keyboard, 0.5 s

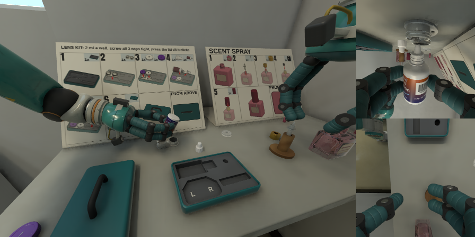R 228 86 181, 0 100 -1, -30 1 95, 32, tips 0 -25 145, 12 24 147, -12 24 147. L -28 151 272, 96 27 11, -11 0 99, 26, tips 0 22 145, 12 -21 146, -12 -21 146. Base. Head -14 26. Camera 216, 0 44 90, 100 0 0

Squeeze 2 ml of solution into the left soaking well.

L> x15
